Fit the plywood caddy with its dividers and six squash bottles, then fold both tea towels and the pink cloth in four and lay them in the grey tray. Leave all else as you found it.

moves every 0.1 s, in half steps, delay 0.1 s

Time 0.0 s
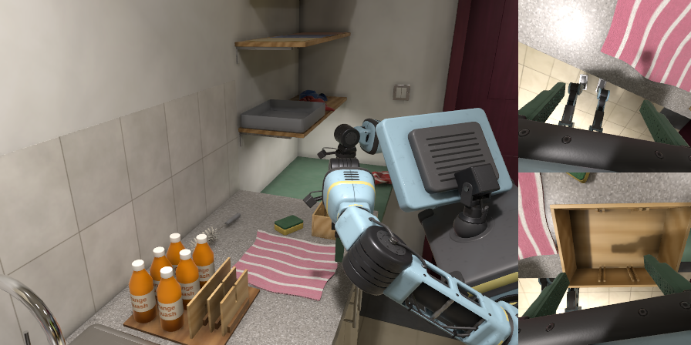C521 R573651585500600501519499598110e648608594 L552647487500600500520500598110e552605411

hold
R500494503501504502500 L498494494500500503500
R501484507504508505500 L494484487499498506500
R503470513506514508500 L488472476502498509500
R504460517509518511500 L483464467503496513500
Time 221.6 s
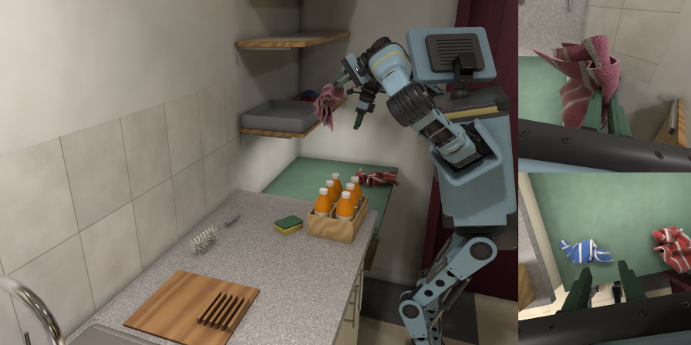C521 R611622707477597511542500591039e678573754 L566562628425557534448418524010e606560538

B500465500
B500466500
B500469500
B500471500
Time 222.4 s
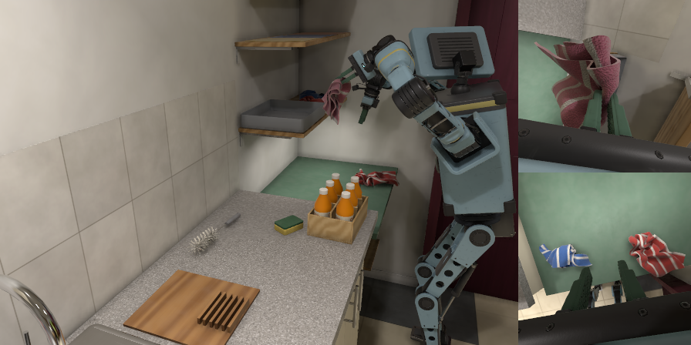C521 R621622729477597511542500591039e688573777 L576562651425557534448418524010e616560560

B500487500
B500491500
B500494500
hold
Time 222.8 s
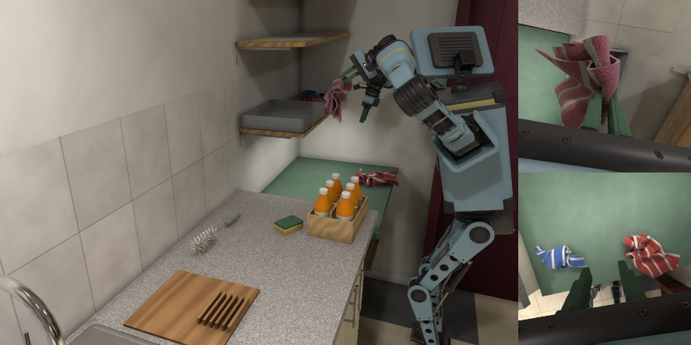C521 R623622733477597511542500591039e690573781 L578562655425557534448418524010e618560564

hold
hold
hold
hold
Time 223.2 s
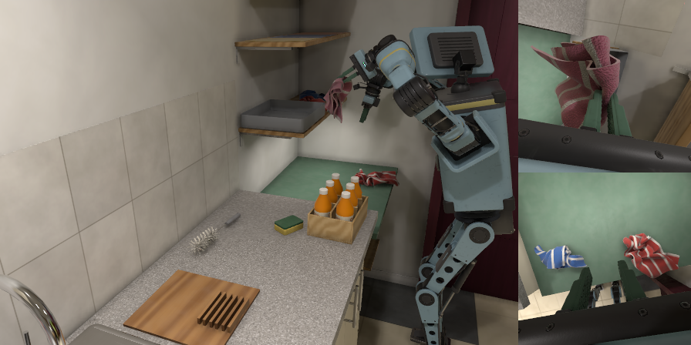C521 R623622733477597511542500591039e690573781 L578562654425557534448418524010e618560564

hold
hold
hold
hold
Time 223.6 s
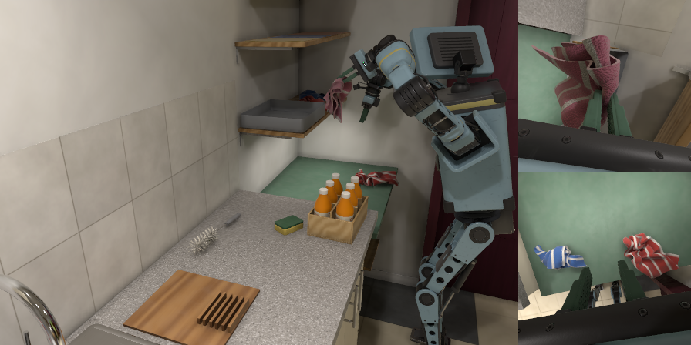C521 R623622733477597511542500591039e690573781 L578562655425557534448418524010e618560564

hold
hold
hold
hold
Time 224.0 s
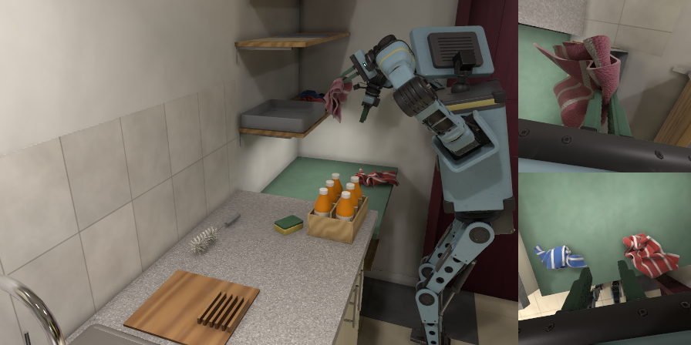C521 R623622733477597511542500591039e690573781 L578562655425557534448418524010e618560564

hold
hold
hold
hold
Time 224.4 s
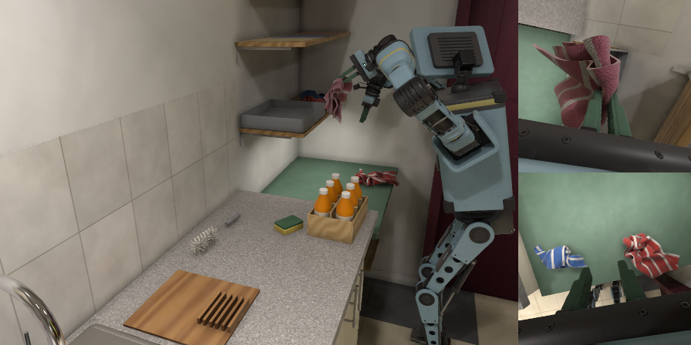C521 R623622733477597511542500591039e690573781 L578562655425557534448418524010e618560564

R501484502501500504500 L503502500503500503500
R502468506505498509500 L508504501504500507500
R505450509506496513500 L513504503506498511500
R508436509507496518500 L515506503507498512500e495512494
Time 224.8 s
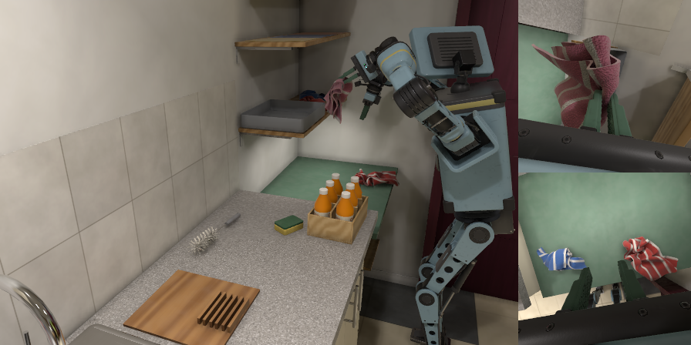C521 R623615734471595513541500591039e693571781 L579562655423553535452415522010e618561563

R507426512508496519500 L518508503507500515500e492518494
R506420511509496521500 L518510503508500516500e492518494
R506418511508496522500 L518508503508498516500
R507416512509494524500 L518506503507500518500
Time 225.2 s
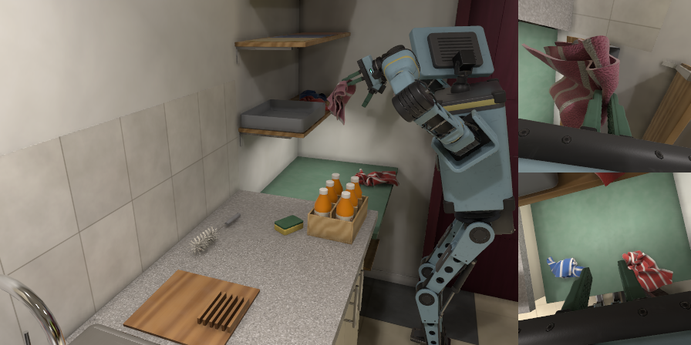C521 R624598737456588517538501593039e700565782 L583564655417542537461409517010e617564562

R509422514509494521500 L518510503507500518500
R507420512509496521500e531480500 L518508503508500516500
R505426509508496519500e533478499 L518508503507500515500
R505440509505496516500 L514506501506500513500
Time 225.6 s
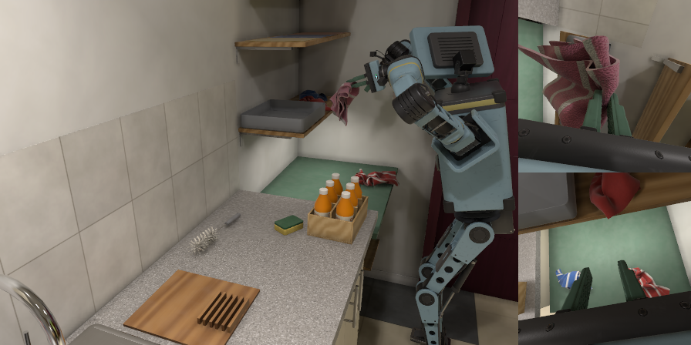C521 R626582739442579521534500594039e707561782 L587566656413531539472405513010e617566561

R504454507504498512500 L511502501503500510500
R501472504504500507500 L507502502502500506500
R500486500501500504500
R500496500
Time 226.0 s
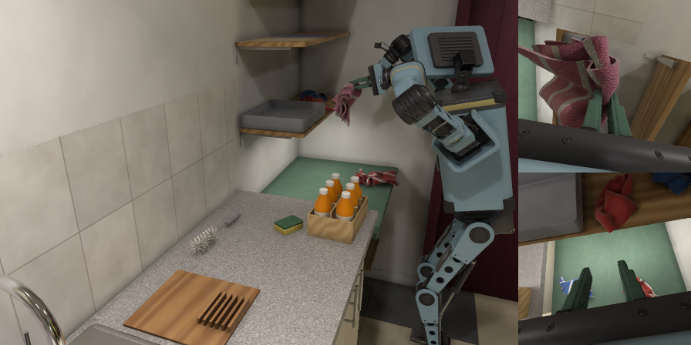C521 R627575740437575522533500594039e709560782 L589567656412526540476404511010e617566561

L500500500
L500500500
hold
hold
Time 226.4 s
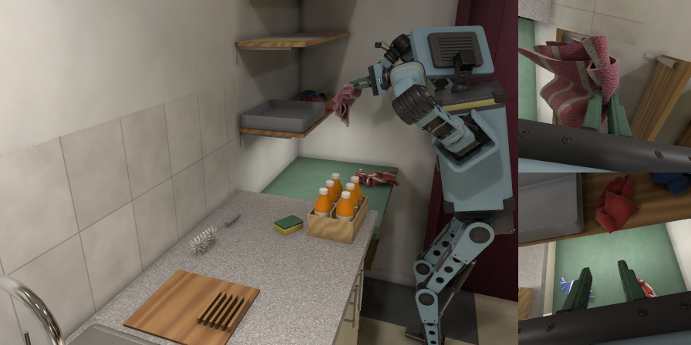C521 R627575740437575522533500594039e709560782 L589567656412527540476404511010e617566561

B506500500
B520499500
L494500502501500502500 B536499501
B546499501
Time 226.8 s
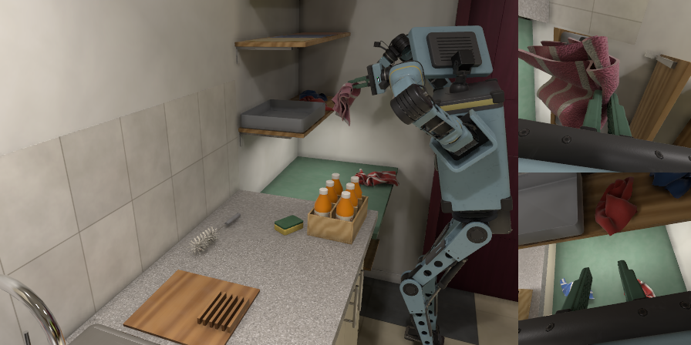C521 R622574743437574522533500594039e702560785 L584566659412526540477403510010e610566564

B547499501
B538499500
R509494495501500502500 B521500500
L518492493501500504500
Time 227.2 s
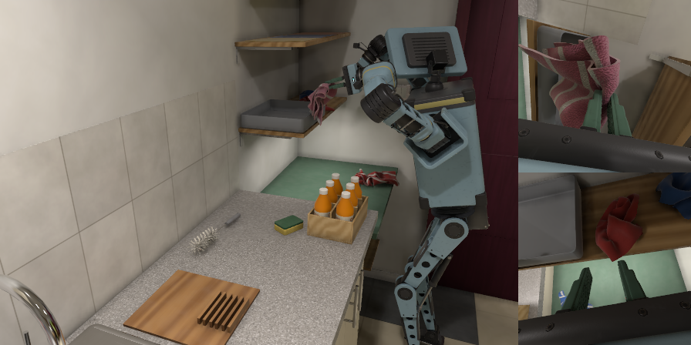C521 R603576751438575522533500594039e687560792 L565567667412527540475404511010e595566571

hold
hold
hold
hold
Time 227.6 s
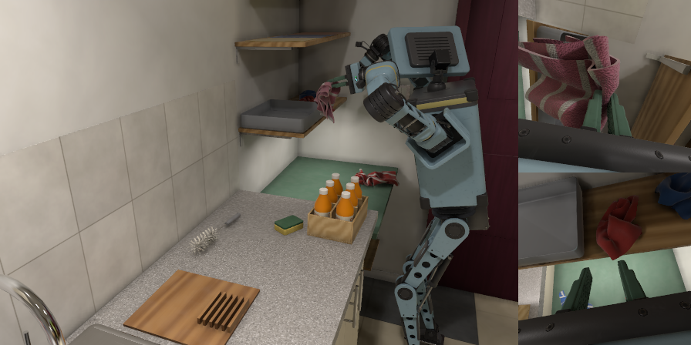C521 R606575750437574522533500594039e688560792 L568566666412526540477403511010e596566571

hold
hold
hold
L500500500
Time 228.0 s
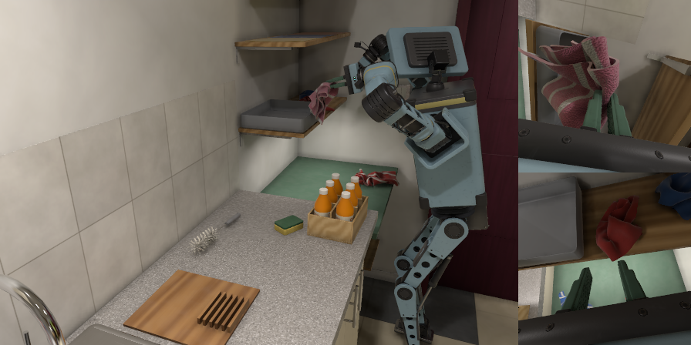C521 R606575750437574522533500594039e688560792 L568566666412526540477403511010e596566571

hold
hold
L502498499
hold
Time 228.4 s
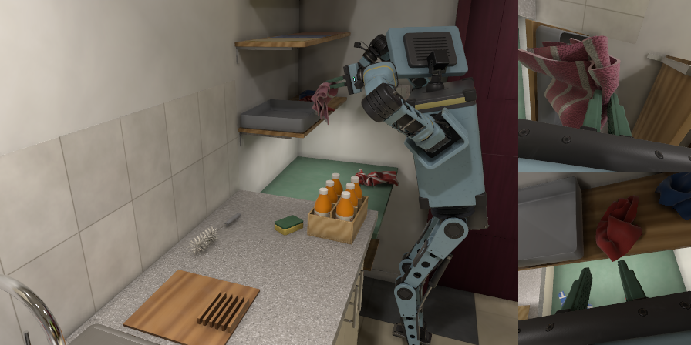C521 R605575750437574522533500594039e688560792 L568567666412526540477403511010e596566571

hold
hold
hold
hold
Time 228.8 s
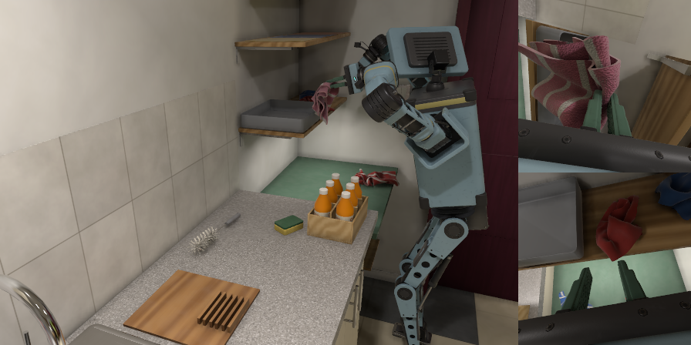C521 R605575750437574522533500594039e688560792 L568567666412526540477403511010e596566571

hold
hold
hold
hold
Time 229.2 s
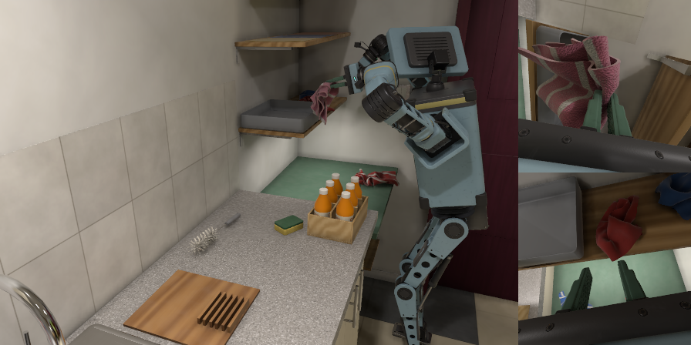C521 R605575750437574522533500594039e688560792 L568567666412526540477403511010e596566571

hold
hold
hold
hold
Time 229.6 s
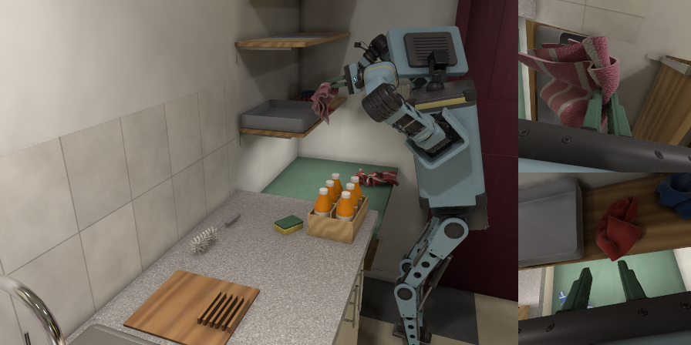C521 R605575750437574522533500594039e688560792 L568567666412526540477403511010e596566571

hold
hold
hold
hold
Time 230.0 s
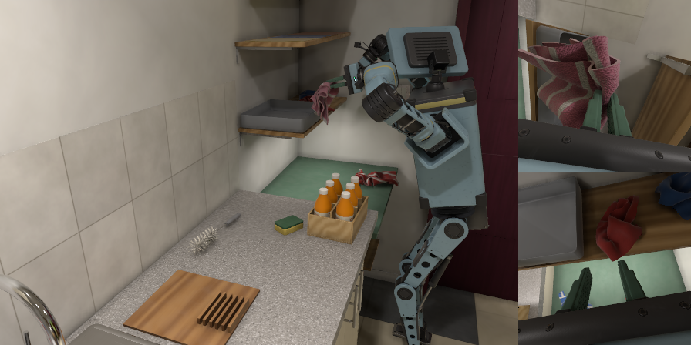C521 R605575750437574522533500594039e688560792 L568567666412526540477403511010e596566571

hold
hold
hold
hold
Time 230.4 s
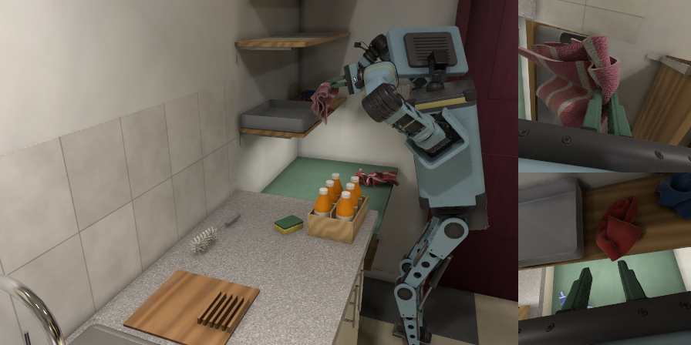C521 R605575750437574522533500594039e688560792 L568567666412526540477403511010e596566571

hold
hold
R498500494500496500500 L497500503
R496500488500490500500 L494500505
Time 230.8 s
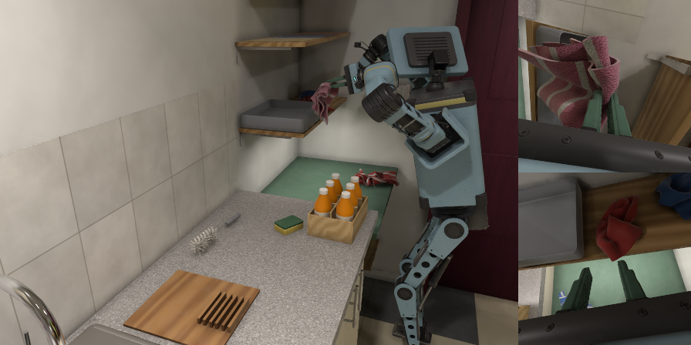C521 R605575750437574521532500595039e687560792 L568567666412526540477403511010e596566571

R490502482500484500500 L491500508
R488502479500478500500 L489498509
R487502475500476500500 L489500509
R487504472500474500500 L488500510
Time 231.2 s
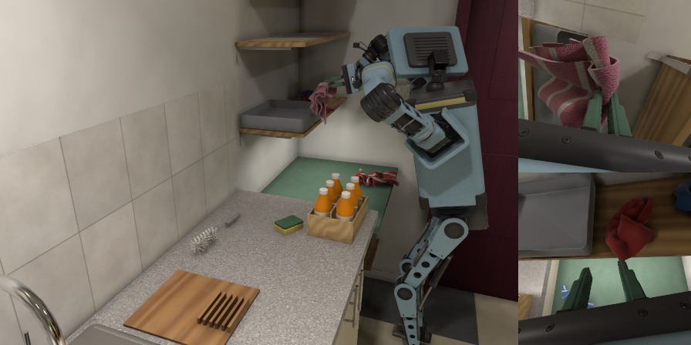C521 R603575745434574512518500598039e686561793 L565567668412526540476403511010e595566572

R488504469500474500500 L488500510
R486502470500474500500 L488498510
R487502472500474500500 L486498509
R487504472498472501500 L485500510
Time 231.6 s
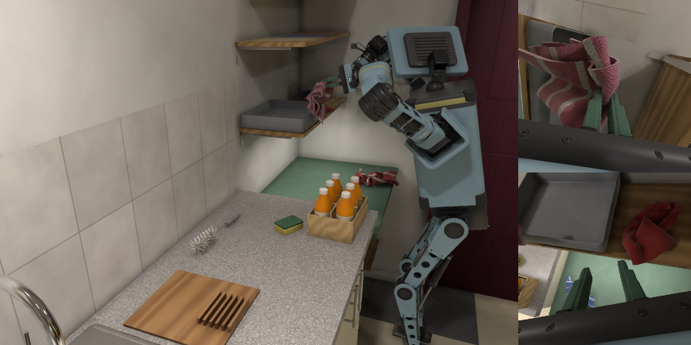C521 R600576739433575499498499600039e683564793 L563567670412526540476403511010e594566574

R487504472498474501500e490508500 L486500511
R487504472500474500500 L488500510
R489502470500474500500 L488500510
R488502469500474500500 L488498510
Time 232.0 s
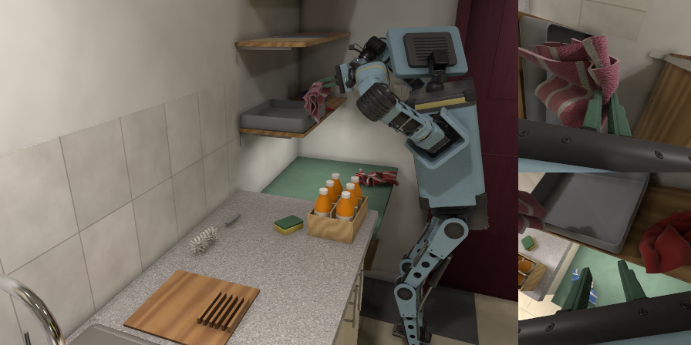C521 R597576733435574486479500598039e680566793 L560567673412526540476403511010e592566576

R489502470500474500500 L488500510
R489504473500474500500 L486500509
R490504475498476501500 L488500510
R492502478498480501500 L491500508
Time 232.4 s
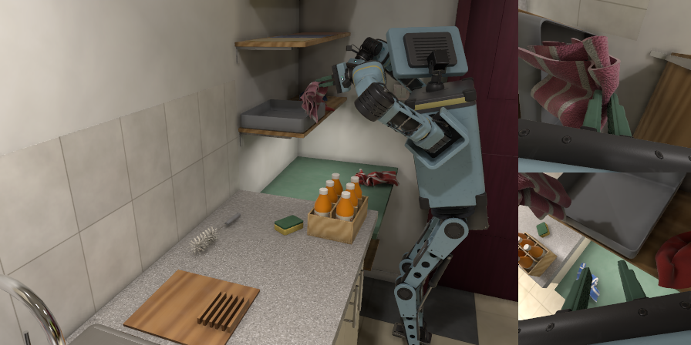C521 R595577727438574474461500592039e675568792 L557567675412526540476403511010e591567578

R495502484500486500500 L494500505
R497500490500490500500 L495498504
hold
hold
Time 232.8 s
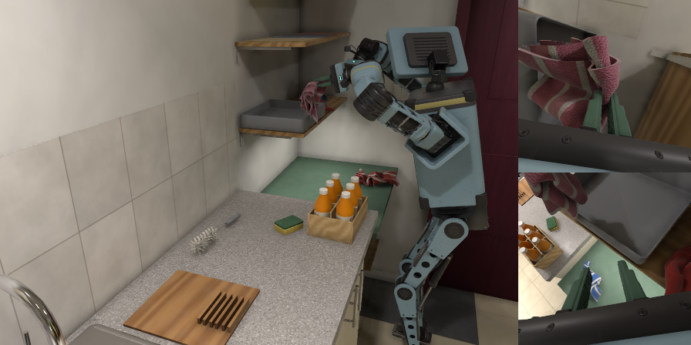C521 R594577724441574469453500588039e673570792 L556567676412526540476403511010e591567579

hold
hold
hold
hold
hold
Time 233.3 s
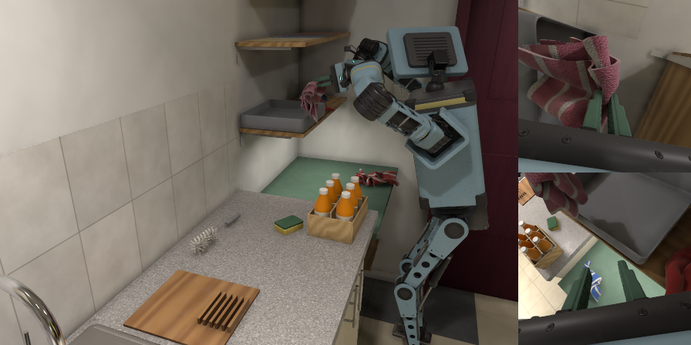C521 R594577724440574469454500589039e673570792 L556567676412526540476403511010e591567579

hold
L500486503e508486501
R499500498 L495472507e508482506
L486464514
L471466524
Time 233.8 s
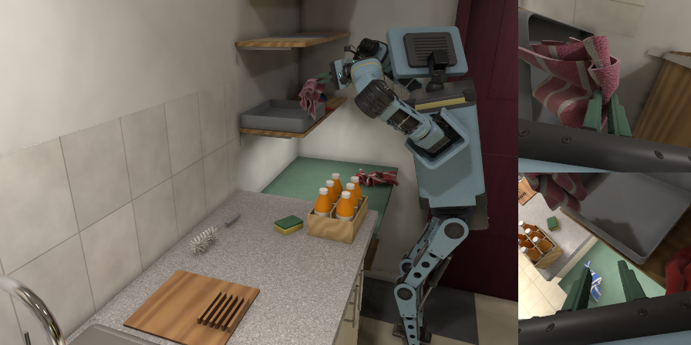C521 R594577724440574469454500589039e673569792 L555562677412526540476403511010e592564580

L453480531
L443492534
L438498535
L438502535
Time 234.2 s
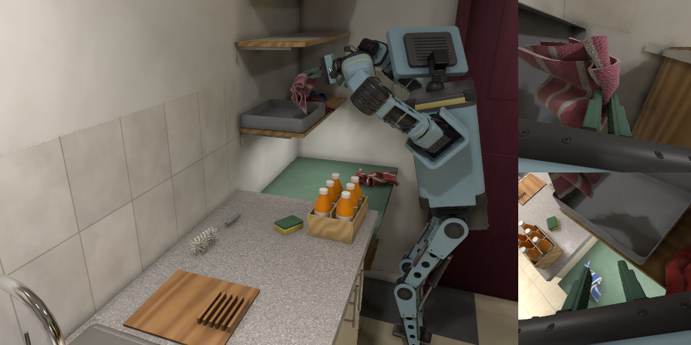C521 R593577724441574469454500589039e673570792 L543559684412526540476404511010e589564587

L440512531
L442522530500500500500e487508529
L442528527499500498500
L445532524
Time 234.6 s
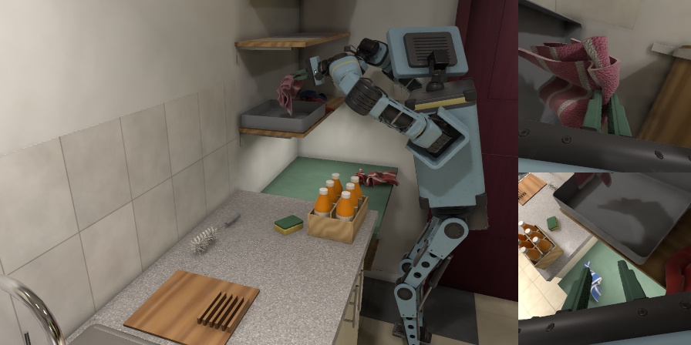C521 R594577724440574469454500589039e673569792 L530563691412528539475404511010e586566594

L445538524499500498500
L444536523
L452530521499500498500
L460526517
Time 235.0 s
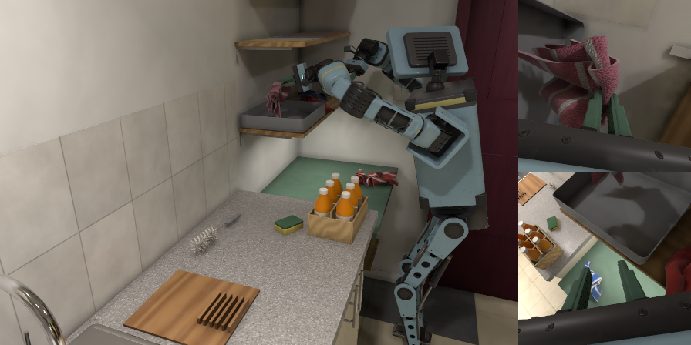C521 R593577724441574469454500589039e673569792 L519571696413530539473405512010e582570600

L472518513
L481514508500500500500
L490506503
hold
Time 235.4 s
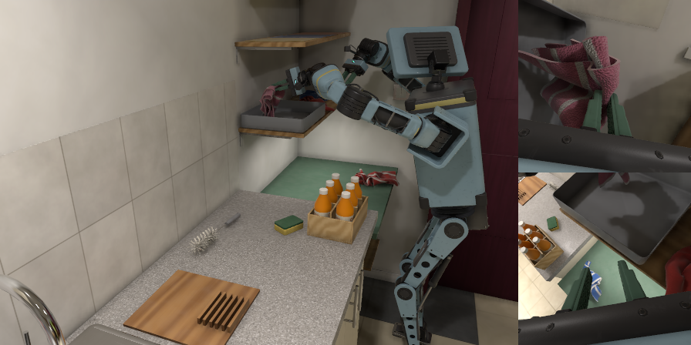C521 R594577724440574469454500589039e673569792 L514574698413531539472405513010e581572603

hold
hold
hold
hold
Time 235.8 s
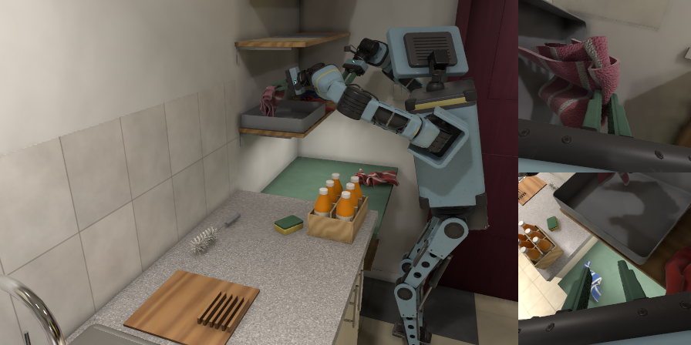C521 R594577724440574469454500589039e673569792 L514574698413531539472405513010e581572603

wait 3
L500500500500500500500
hold
L493498504
L484496508503500503500
L475496513502500506500
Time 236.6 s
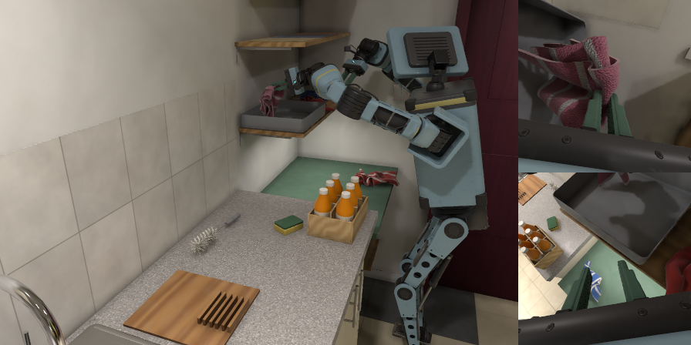C521 R594577724440574469454500589039e673569792 L513574699413530539473405512010e581572604

L466496515502500506500
L472500510
L487506506
L511512494500500500500
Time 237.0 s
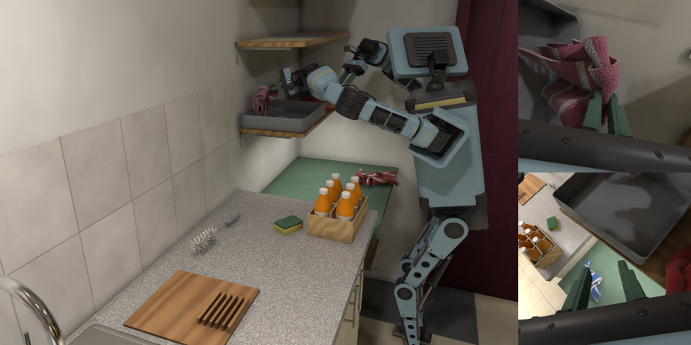C521 R593577724441574469454500589039e673569792 L507574702412528539474404511010e580574608

L530520486499500496500
L537518482495500491500e507488477
L537516485494500487500
R501500502 L533514486493500485500
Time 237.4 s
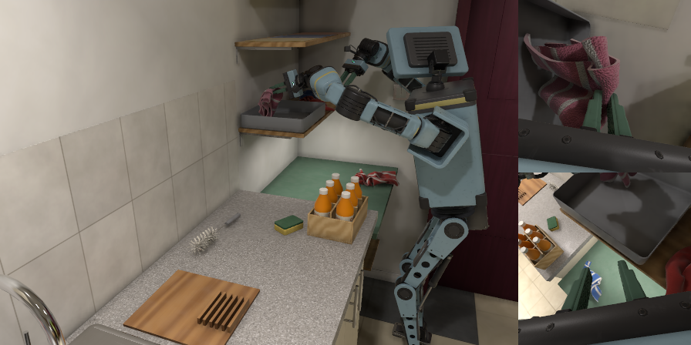C521 R594577724440574469454500589039e673569792 L514578698414534539469406514010e581572603

L531518488492500484500
L531516488493500482500
L531516488493500482500
L527516489493500482500
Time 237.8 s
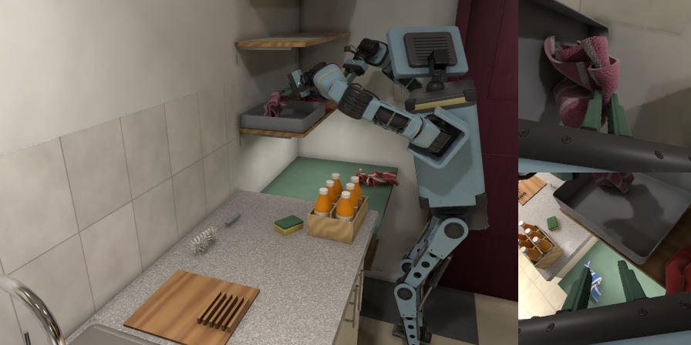C521 R594577724441574469454500589039e673570792 L521581696419546537458411519010e582571601

L525518490492500484500
L522520489492500484500
L522520489493500482500
L521516491495500484500
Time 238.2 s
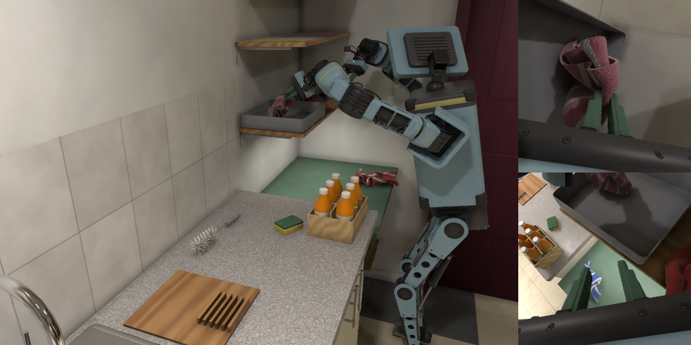C521 R594577724441574469454500589039e673570792 L526585693425557534448418524010e582571600

L518514493494500487500
L513510494495500491500
L509508498496500493500
L504504499498500494500
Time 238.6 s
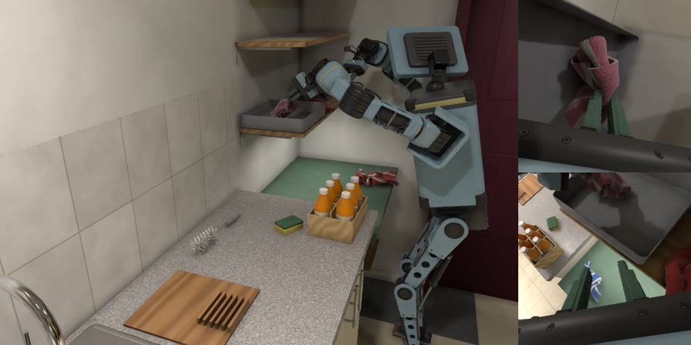C521 R594577724440574469454500589039e673570792 L529588692429563532443422526010e582570600

L502502499499500496500
L500500500
hold
hold
hold
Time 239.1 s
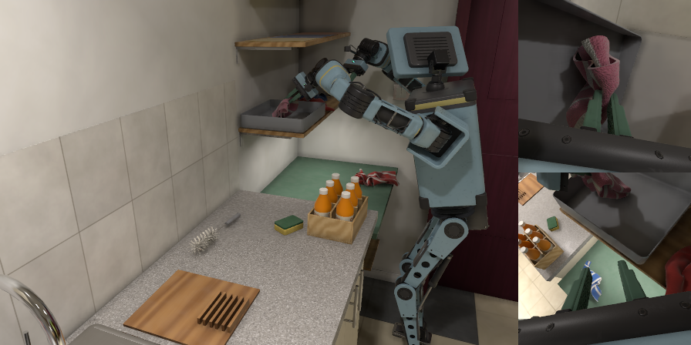C521 R594577724440574469454500589039e673569792 L529588692430564532442423526010e582570600

hold
L506504498498500494500
L509510495495500491500
L515516493494500487500
L519520492493500482500
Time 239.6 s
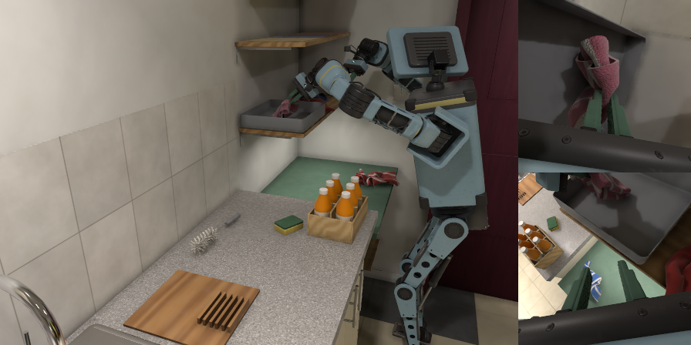C521 R594577724440574469454500589039e673569792 L531590691434568530438427528010e582570600

L522522489491500479500
L524522491491500479500
L524524491491500479500
L521526491489500478500
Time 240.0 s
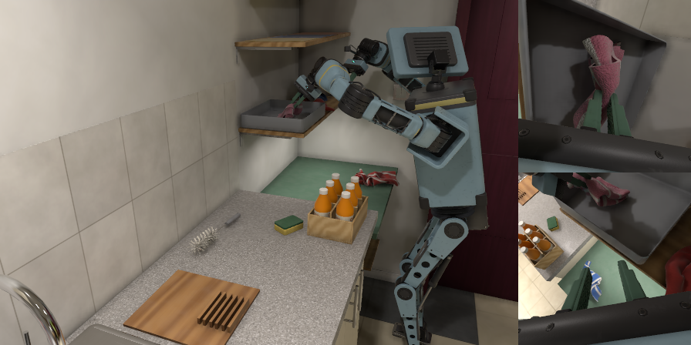C521 R594577724440574469454500589039e673569792 L536595689444579525428439533010e582570601

L518526490491500476500
L515526493492500478500
L515528493491498479500
L516528495491500479500
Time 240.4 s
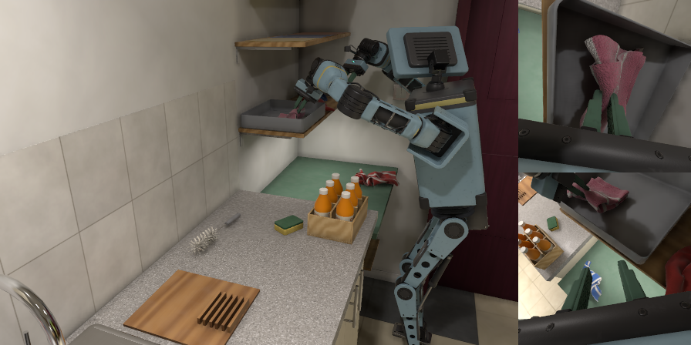C521 R594577724440574469454500589039e673569792 L539600687457588520420453536010e581572604

L512528496492500481500e499500511
L506526498492500484500e499502514
L502522499493500488500
L503516500496500493500
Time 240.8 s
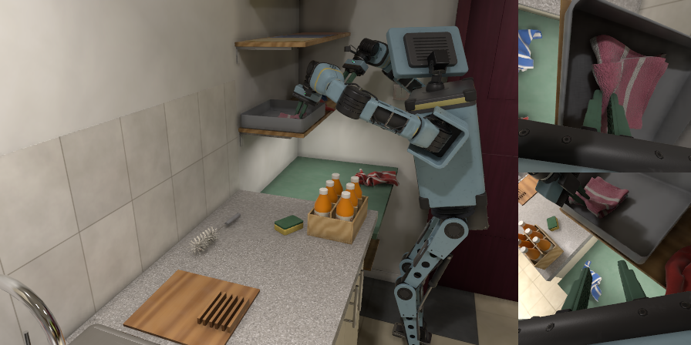C521 R594577724440574469454500589039e674569792 L541605687467593515415464539009e581572606

hold
hold
hold
hold
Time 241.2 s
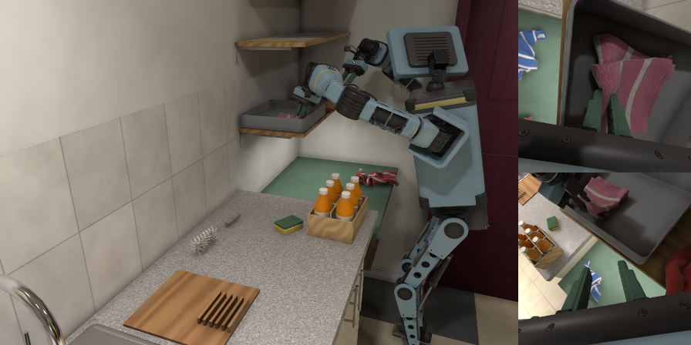C521 R594577724440574469454500589039e673569792 L541607686468594514415465539009e581573606

hold
L497498500500500500510
L496496501500500500522
L494494502
L495492504500500500507
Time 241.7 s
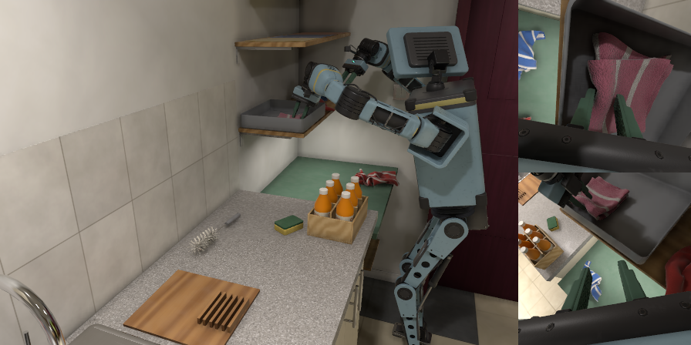C521 R594577724440574469454500589039e673569792 L540606687468594514415465539031e581573607

L498486501
L503480497503500503500
L507470496504500507500
L511462494504500512500
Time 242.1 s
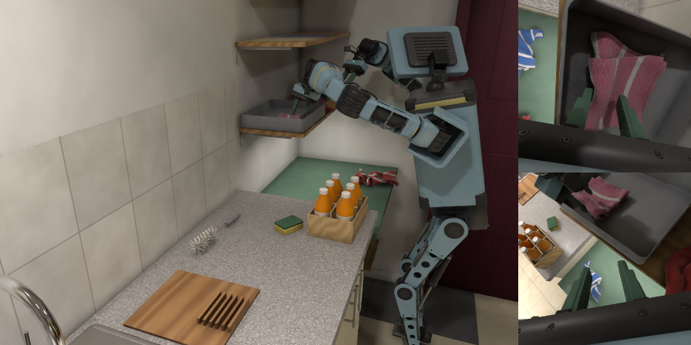C521 R594577724440574469454500589039e673569792 L541602687466593516416463538036e581571606

L513452494507500518500
L518448493511500522500
L525448490512500524500
L536456484509500521500
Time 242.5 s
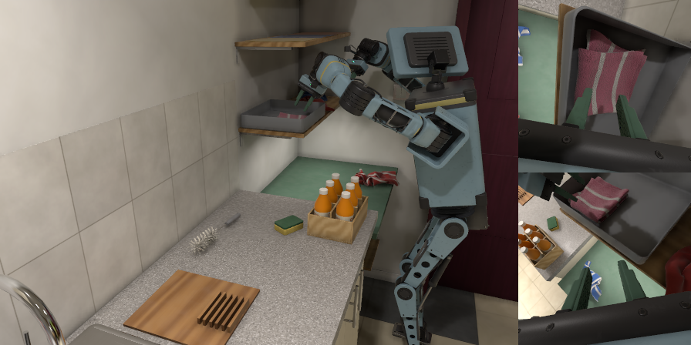C521 R594577724440574469454500589039e673569792 L545591685452585522423447535036e584567600

L549466478506500513500
L557474475502500506500
L554486477e515484477
L543496483499500498500e512488483
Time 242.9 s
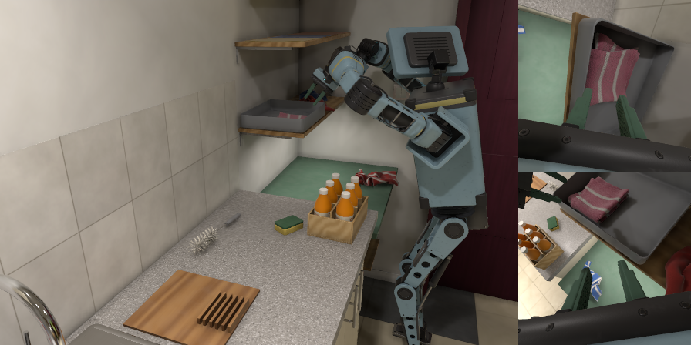C521 R594577724441574469454500589039e674569792 L555585680446581524426441533036e587564592

L525502490499500496500e505496491
Le502498499
hold
hold
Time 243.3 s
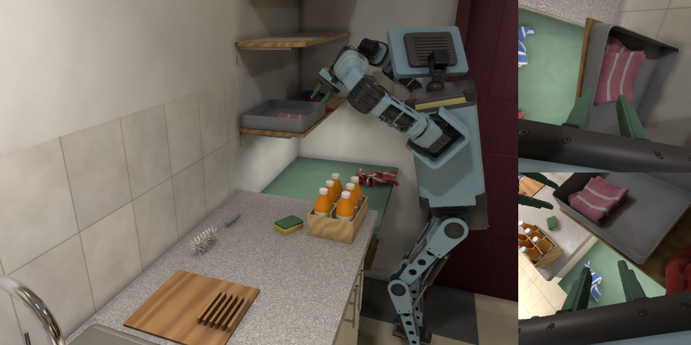C521 R594577724440574469454500589039e674569792 L559585678448582524425443534036e588563591

hold
hold
B496500500
B483501500
